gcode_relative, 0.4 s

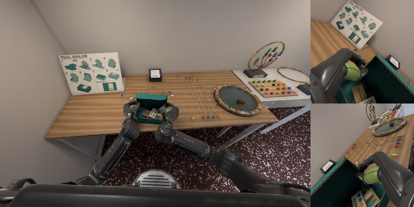R 503 -54 915, 84 35 -42, 38 -92 0, 0, tips 23 41 123, 25 56 127, 10 55 126, -10 43 56, -22 42 51. L 507 129 922, 82 -41 -41, -45 -89 -2, 1, tips 20 -41 123, 24 -58 126, 6 -55 126, -10 -43 56, -22 -42 51. Base. Head 2 50. Camera 99 3 1417, 64 2 -77, 4 -100 0

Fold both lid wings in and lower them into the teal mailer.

T1 G91 G1 X-16.5 Y-10.5 Z-28.5 A2.2 B-5.0 C-0.4 S0.2
T1 M100 (thumb) -0.1 -1.0 0.0
T1 M100 (middle) -0.7 1.0 0.4
T2 G91 G1 X-16.7 Y16.1 Z-29.3 A-2.6 B-4.6 C-0.1 S0.0
T2 M100 (thumb) 0.2 1.9 1.0
T2 M100 (index) 1.1 -1.7 1.9
T2 M100 (middle) -0.7 2.8 -2.8
